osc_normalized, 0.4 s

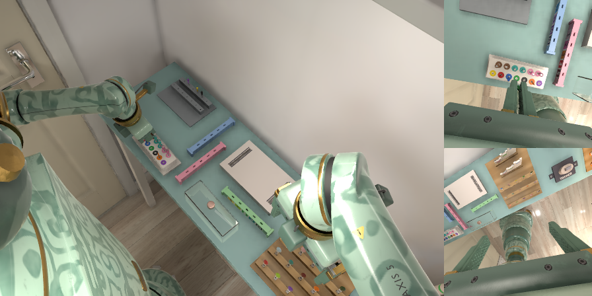R 397 -107 368, 0 0 -100, 0 -100 0, 110. L 290 367 102, 21 4 -98, 19 -98 0, 5. Base. Camera 211 -182 932, 25 43 -87, 88 -48 1

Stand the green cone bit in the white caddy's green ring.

[0.000, 0.000, 0.000, 0.000, 0.000, 0.000, -1.00, -0.005, -0.002, -0.059, 0.000, 0.000, 0.000, 0.92, 0.000, 0.000, 0.000]
